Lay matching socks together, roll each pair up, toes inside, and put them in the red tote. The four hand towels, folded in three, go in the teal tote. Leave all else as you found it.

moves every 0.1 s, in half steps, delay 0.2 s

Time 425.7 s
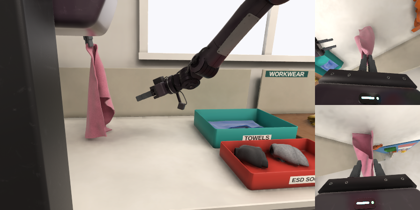C515 R484545449416542534463500407036e572457384 L432496469510599514417501556004e366416413

hold
hold
hold
hold
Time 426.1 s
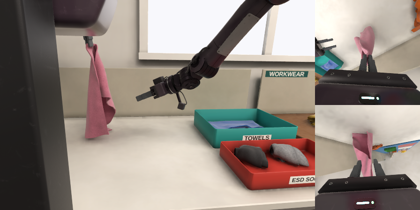C515 R484545449416542534463500407036e572457384 L432496469510599514417501556004e366416413

hold
hold
hold
hold
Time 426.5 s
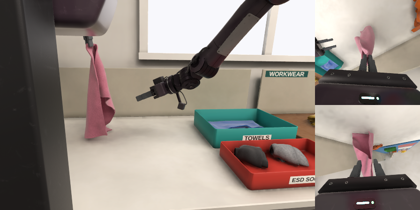C515 R484545449416542534463500407036e572457384 L432496469510599514417501556004e366416413

hold
hold
hold
hold
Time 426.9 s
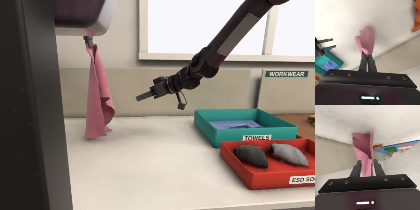C515 R484545449416542534463500407036e572457384 L432496469510599514417501556004e366416413

hold
hold
hold
hold
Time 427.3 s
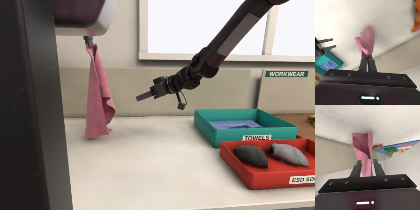C515 R484545449416542534463500407036e572457384 L432496469510599514417501556004e366416413

L496498496498498494500
L496498496495496488500
L494498494491494483500
L494496494488492477500
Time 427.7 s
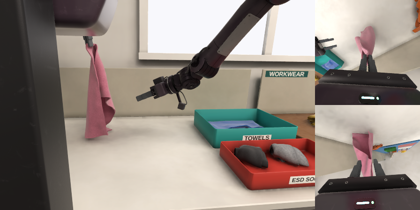C515 R485545449416542534463500407036e572457384 L431496469513598513417503555004e365416413

L494496494486492473500
L493496492486492473500
L495496492486492473500
L495496492486492475500
